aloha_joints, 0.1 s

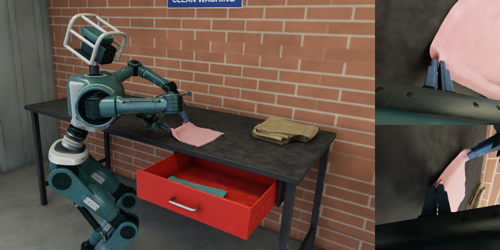R joints 94 9 -109 127 26 -76 3, 379 91 843, 67 44 -60, 42 44 79, 4. L joints 116 57 -125 113 -99 49 -143, 508 229 847, 43 -19 -88, -38 -92 1, 4. Torso joints 270. Base. Camera 172 -1599 1377, 18 94 -29, 98 -18 3
[2.017, 0.987, -2.175, 1.971, -1.722, 0.854, -2.497, 0.04, 1.635, 0.165, -1.908, 2.218, 0.457, -1.325, 0.058, 0.04, 0.270, 0.000, 0.000, 0.000]

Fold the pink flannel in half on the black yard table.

[2.016, 0.990, -2.174, 1.963, -1.715, 0.853, -2.510, 0.14, 1.637, 0.167, -1.906, 2.221, 0.460, -1.325, 0.056, 0.14, 0.270, 0.000, 0.000, 0.000]
